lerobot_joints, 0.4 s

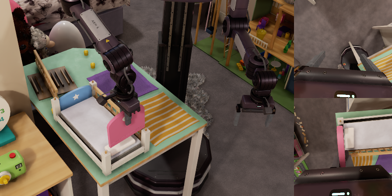R joints 68 38 -86 75 -76 -11 -5, 514 -211 967, -4 5 -100, -77 -64 0, 12. L joints 0 -1 6 94 2 -93 -8, 450 265 909, 0 -1 -100, 0 -100 1, 110. Torso joints 917. Base. Camera 1531 -169 1964, -75 2 -66, 0 100 4
{"right_j1.pos": 67.7, "right_j2.pos": 37.7, "right_j3.pos": -86.1, "right_j4.pos": 75.2, "right_j5.pos": -75.7, "right_j6.pos": -10.9, "right_j7.pos": -4.5, "right_grip.pos": 11, "left_j1.pos": -0.5, "left_j2.pos": -0.5, "left_j3.pos": 6.4, "left_j4.pos": 94.0, "left_j5.pos": 1.7, "left_j6.pos": -93.4, "left_j7.pos": -8.2, "left_grip.pos": 100, "t1.pos": 916.6, "forward.pos": 0.0, "left.pos": 0.0, "turn_left.pos": 0.0}

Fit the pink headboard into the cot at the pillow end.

{"right_j1.pos": 66.4, "right_j2.pos": 37.1, "right_j3.pos": -86.6, "right_j4.pos": 73.2, "right_j5.pos": -73.9, "right_j6.pos": -11.0, "right_j7.pos": -6.0, "right_grip.pos": 0, "left_j1.pos": -0.4, "left_j2.pos": -0.5, "left_j3.pos": 6.4, "left_j4.pos": 94.0, "left_j5.pos": 1.7, "left_j6.pos": -93.4, "left_j7.pos": -8.2, "left_grip.pos": 100, "t1.pos": 916.6, "forward.pos": -0.1, "left.pos": 0.0, "turn_left.pos": 0.0}
